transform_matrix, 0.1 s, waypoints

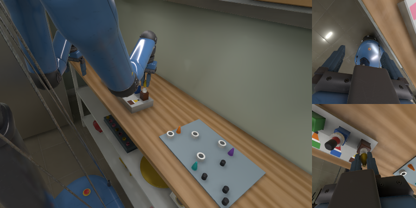R 479 118 134, 0 0 -100, 64 -77 0, 18. L 227 449 116, 3 4 -100, 66 -75 -1, 94. Base. Camera 14 -504 555, 55 61 -57, 79 -61 10
right matrix: 0.770 0.638 -0.003 0.479 0.638 -0.770 -0.002 0.118 -0.004 -0.001 -1.000 0.134; gripper: 0.018
left matrix: 0.754 0.656 0.025 0.227 0.656 -0.754 0.035 0.449 0.042 -0.010 -0.999 0.116; gripper: 0.094
base: 0.000 0.000 0.000

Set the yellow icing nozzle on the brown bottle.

right matrix: 0.770 0.638 -0.004 0.477 0.638 -0.770 -0.002 0.118 -0.004 -0.001 -1.000 0.123; gripper: 0.015
left matrix: 0.754 0.656 0.025 0.227 0.656 -0.754 0.036 0.449 0.042 -0.010 -0.999 0.116
base: 0.000 0.001 0.000
